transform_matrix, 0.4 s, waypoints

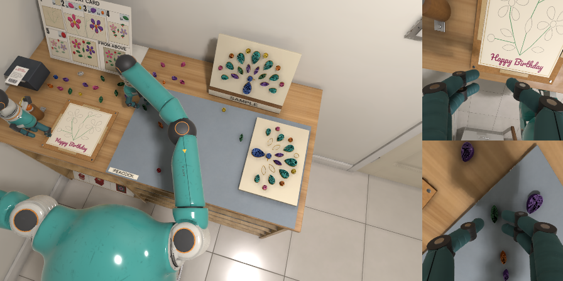R 608 67 853, -1 1 -100, 66 -75 -1, 26, tips 0 -22 145, 12 21 147, -12 21 147. L 393 384 912, 1 0 -100, 0 -100 0, 40, tips 0 29 145, 12 -28 147, -12 -28 147. Base. Camera 65 -296 1812, 40 5 -92, 14 -99 1
right matrix: 0.748 0.664 -0.012 0.608 0.664 -0.748 0.006 0.067 -0.005 -0.013 -1.000 0.853; gripper: 0.026; thumb: 0.000 -0.022 0.145; index: 0.012 0.021 0.147; middle: -0.012 0.021 0.147
left matrix: 1.000 0.000 0.010 0.393 0.000 -1.000 0.002 0.384 0.010 -0.002 -1.000 0.912; gripper: 0.040; thumb: 0.000 0.029 0.145; index: 0.012 -0.028 0.147; middle: -0.012 -0.028 0.147
base: 0.000 0.000 0.000

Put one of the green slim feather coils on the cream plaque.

right matrix: 0.765 0.644 -0.011 0.610 0.644 -0.765 0.007 0.066 -0.004 -0.013 -1.000 0.837; gripper: 0.017; thumb: 0.000 -0.018 0.144; index: 0.012 0.018 0.146; middle: -0.012 0.018 0.146
left matrix: 1.000 0.000 0.010 0.394 0.000 -1.000 0.002 0.384 0.010 -0.002 -1.000 0.912; thumb: 0.000 0.030 0.146
